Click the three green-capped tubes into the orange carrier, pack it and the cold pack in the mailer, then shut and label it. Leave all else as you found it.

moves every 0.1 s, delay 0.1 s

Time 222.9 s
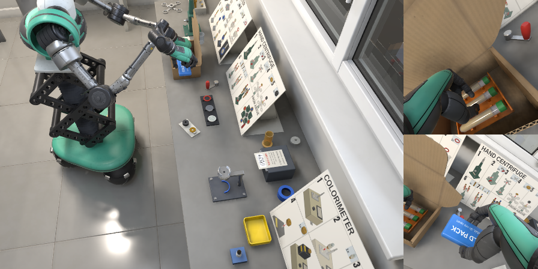C551 R478746550497598517599500517051t515514624i524580626m506580626r490543556l478541551e396745498 L476781604500600500402500482008t516470623i516440625m507455563r490457556l478458550e388746654

L495449501t499500501i499497501m500501507r500502506l501502506
L496448501499500500500i499498501m500500504r500501504
L498449505498500500500m500500503l500500502e514478508
R500500502 L500449509497500499500i500499500m499499504r500499504l500500502e516468519
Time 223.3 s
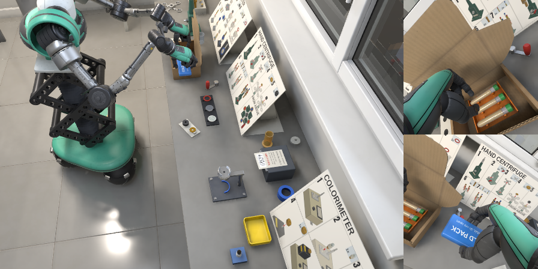C551 R478746550497598517599500517051t515514624i524580626m506580626r490543556l478541551e396745498 L475760604501600499402501482009t515471624i515436626m507457568r490459561l478461556e392741654

R499503513 L501449512496499499500e516462524
R497507526 L501449513496498499500m499499504e513464519
R496512538 L502450514495498499500m500500502r500500502l501500502e510472511
R496514545 L503451515494499499500t500501500m500500502r500501501
